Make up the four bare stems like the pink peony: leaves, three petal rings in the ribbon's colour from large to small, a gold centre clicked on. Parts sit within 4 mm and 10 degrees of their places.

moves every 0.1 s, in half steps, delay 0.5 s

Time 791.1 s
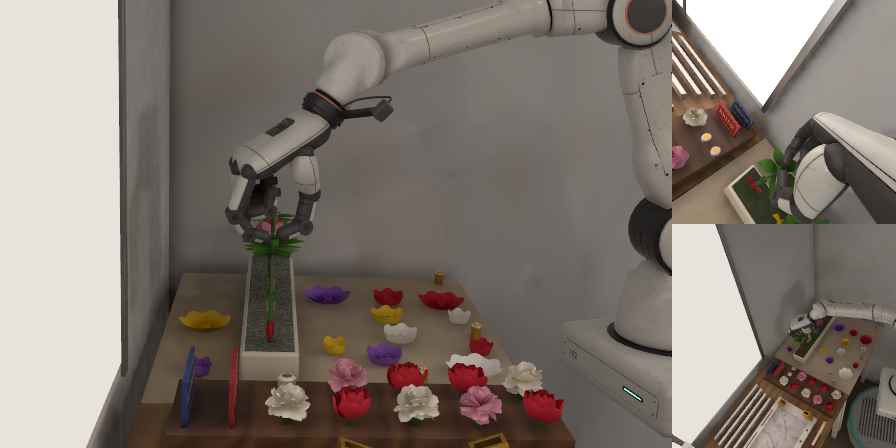C515 R480591566500600501409501458001t524549654i526581656m509562597r486558586l469557578e609503597

R502506502
R502510502
R502514500
R502516500
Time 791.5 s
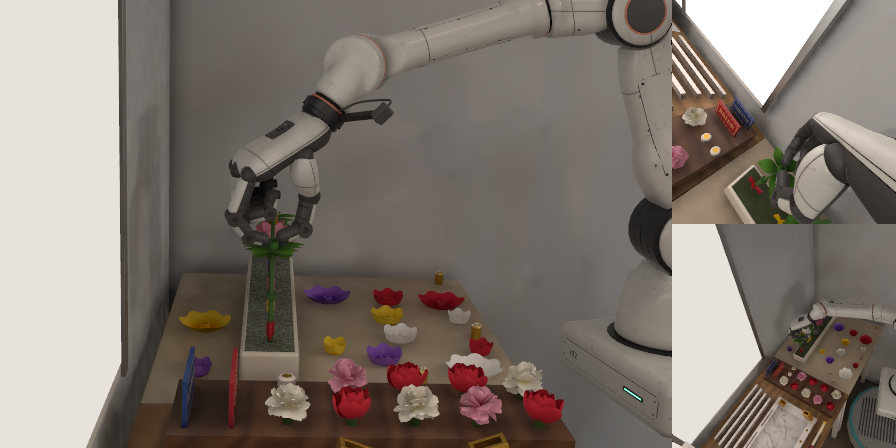C515 R480591566500600500409500459001t524549655i526581656m509562597r486558586l469557578e608503597

R502518502
R502524502
R502530500
R502532500
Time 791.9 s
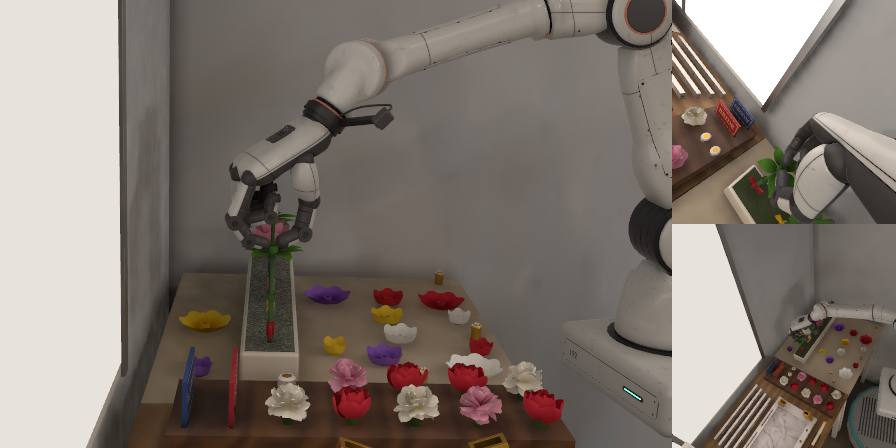C515 R480593566499600500409499459001t524549655i526581656m509562597r486558586l469557578e608503597

R502532500
R502530500
R504524502
R502516502
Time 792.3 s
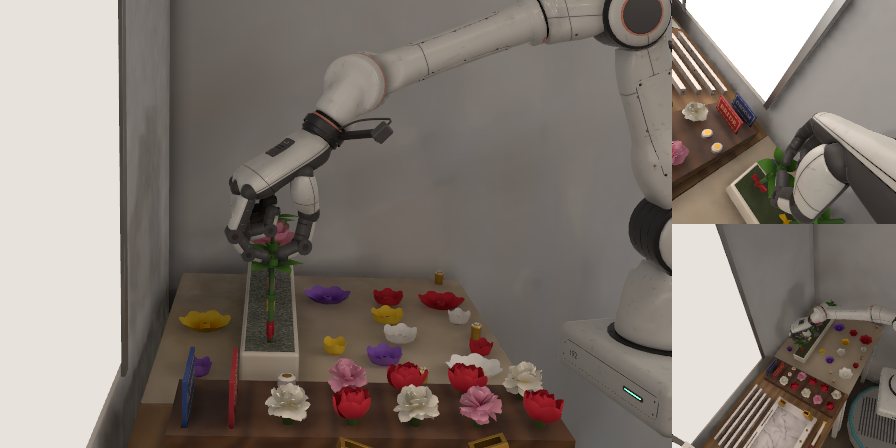C515 R480598566499600500409499459001t524549655i526581656m509562597r486558586l469557578e607503597

R502510500
R502504500
R502500500
Rt500501500i500499500
